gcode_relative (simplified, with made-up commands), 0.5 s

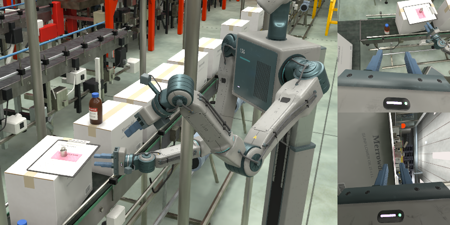R 718 -241 264, 87 -48 0, 0 0 100, 26. L 744 268 631, 38 -59 -71, -84 -54 0, 51. Camera 1172 1369 1178, -40 -83 -39, -90 42 3

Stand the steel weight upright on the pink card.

T1 G91 G1 X20.8 Y-8.3 Z-0.1 A0.0 B0.0 C0.0 S0.0
T2 G91 G1 X0.2 Y0.3 Z-0.2
